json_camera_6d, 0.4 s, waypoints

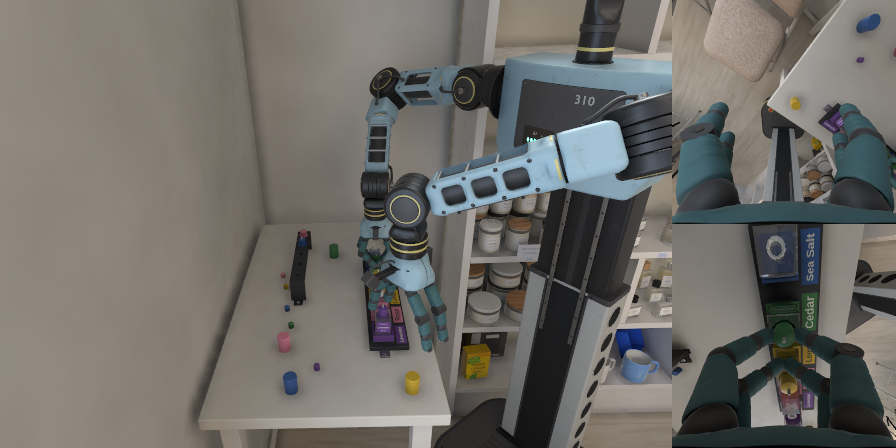R 109 98 1214, 5 89 46, 99 0 -10, 16, tips 18 -16 130, 19 16 130, -19 6 127, -19 -6 127. L 119 160 766, 4 89 46, -59 -35 73, 112, tips 19 66 131, 19 -66 131, -19 -66 131, -19 66 131. Base. Camera 741, -4 -89 -46
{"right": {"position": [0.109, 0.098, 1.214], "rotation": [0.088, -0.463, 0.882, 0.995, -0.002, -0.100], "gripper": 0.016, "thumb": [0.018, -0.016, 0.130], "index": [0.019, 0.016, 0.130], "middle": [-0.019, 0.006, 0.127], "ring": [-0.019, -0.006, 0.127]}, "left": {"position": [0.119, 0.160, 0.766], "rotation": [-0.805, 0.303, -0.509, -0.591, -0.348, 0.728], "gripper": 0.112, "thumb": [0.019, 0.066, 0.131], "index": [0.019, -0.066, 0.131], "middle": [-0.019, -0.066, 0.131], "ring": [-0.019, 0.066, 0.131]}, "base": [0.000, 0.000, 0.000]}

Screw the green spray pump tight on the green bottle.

{"right": {"position": [0.098, 0.097, 1.218], "rotation": [0.690, -0.359, 0.629, 0.722, 0.283, -0.631], "gripper": 0.001, "thumb": [0.018, -0.013, 0.129], "index": [0.019, 0.013, 0.128], "middle": [-0.019, 0.004, 0.126], "ring": [-0.019, -0.004, 0.126]}, "left": {"position": [0.119, 0.160, 0.766], "rotation": [-0.806, 0.302, -0.510, -0.591, -0.348, 0.727], "gripper": 0.112, "thumb": [0.019, 0.066, 0.131], "index": [0.019, -0.066, 0.131], "middle": [-0.019, -0.066, 0.131], "ring": [-0.019, 0.066, 0.131]}, "base": [0.000, 0.000, 0.000]}
